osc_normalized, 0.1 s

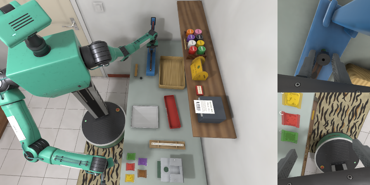R 570 74 195, 0 0 -100, 0 -100 0, 110. L -318 754 90, 0 0 -100, 23 97 0, 33. Base. Camera 678 285 1229, -45 13 -88, 35 94 -4

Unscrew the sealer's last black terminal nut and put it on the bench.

[0.000, 0.000, 0.000, 0.000, 0.000, 0.000, -1.00, 0.000, 0.000, 0.000, -0.007, 0.000, -0.332, 0.41, 0.000, 0.000, 0.000]
